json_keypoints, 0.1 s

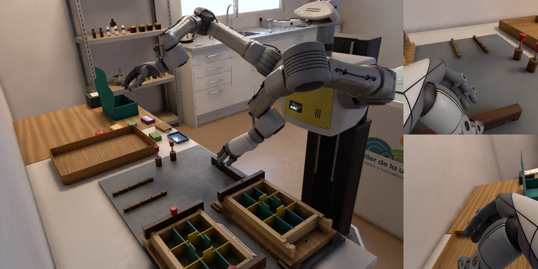R 658 -459 1114, 82 5 -57, 6 -100 0, 30, tips 15 27 134, 25 74 135, 7 74 135, -11 43 72. L 449 -99 857, -1 -53 -85, -100 2 0, 28, tips 15 -29 134, 26 -72 135, 7 -73 136, -11 -43 71. Base. Camera 1069 687 1449, -49 -75 -43, -82 57 -6
{"right": {"points": [559.7, -465.2, 1183.1, 656.2, -434.1, 1114.0, 659.3, -484.5, 1114.2], "thumb": [14.7, 27.1, 134.2], "index": [25.4, 73.7, 135.4], "middle": [7.1, 73.9, 135.3], "ring": [-10.7, 43.3, 71.6]}, "left": {"points": [450.8, -35.3, 958.7, 425.3, -98.7, 857.2, 473.1, -99.7, 857.1], "thumb": [14.9, -28.6, 134.3], "index": [25.8, -72.4, 135.3], "middle": [7.1, -72.6, 135.5], "ring": [-10.6, -43.4, 70.9]}, "base": [0.0, 0.0, 0.000]}

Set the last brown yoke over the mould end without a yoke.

{"right": {"points": [559.7, -465.3, 1183.1, 656.2, -434.5, 1114.0, 659.3, -484.5, 1114.1], "thumb": [14.4, 27.1, 134.2], "index": [25.4, 74.0, 135.5], "middle": [7.1, 74.1, 135.3], "ring": [-10.7, 43.3, 71.9]}, "left": {"points": [451.9, -34.8, 940.5, 426.2, -97.0, 838.3, 474.0, -98.4, 838.3], "thumb": [14.8, -28.7, 134.3], "ring": [-10.6, -43.2, 70.3]}, "base": [0.0, 0.2, 0.000]}
